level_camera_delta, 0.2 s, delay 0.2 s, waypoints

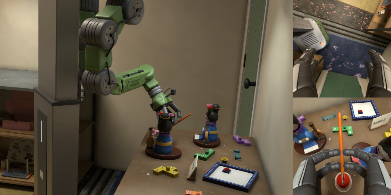R 147 488 1545, 55 77 -34, -53 0 -85, 4, tips 18 -11 129, 18 10 129, -18 10 129, -18 -10 129. L -347 524 2103, 0 100 0, -10 0 100, 126, tips 18 74 147, 18 -74 147, -18 -74 147, -18 74 147. Base. Camera 1385, 1 23 97, 100 -6 0

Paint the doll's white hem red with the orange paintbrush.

R500522500500501500496t500508494i500486491m500485489r500516490 L500500500501500500500 B500501500
